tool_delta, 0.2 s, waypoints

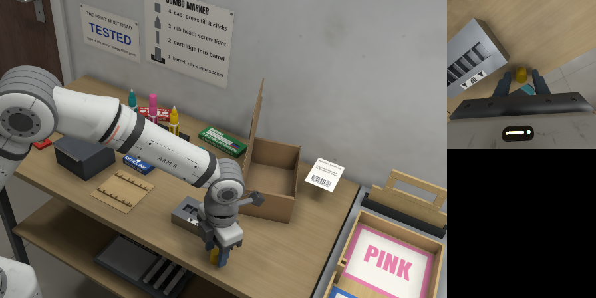R 53 789 604, 0 100 -1, 53 0 -85, 42. Base. Camera 819, 6 63 78, 100 -9 0

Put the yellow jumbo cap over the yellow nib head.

R500500508 B499500500
